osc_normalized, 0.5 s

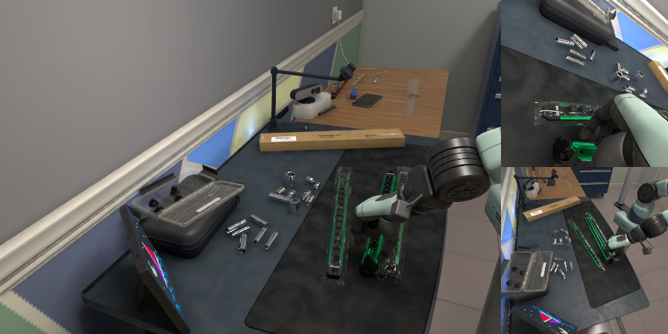R 196 -419 56, 1 0 -100, -64 -77 -1, 13, tips 15 27 125, 16 66 125, 6 44 74, -10 40 66, -22 39 60. Camera 813 -528 561, -87 -16 -47, -15 99 -5

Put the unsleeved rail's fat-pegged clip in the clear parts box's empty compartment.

[0.013, -0.002, -0.008, 0.003, 0.003, 0.062, 0.72, 0.000, 0.000, 0.000, 0.000, 0.000, 0.000, 0.000, 0.000, 0.000, 0.000, 0.000, 0.000, 0.000, 0.000, 0.000]
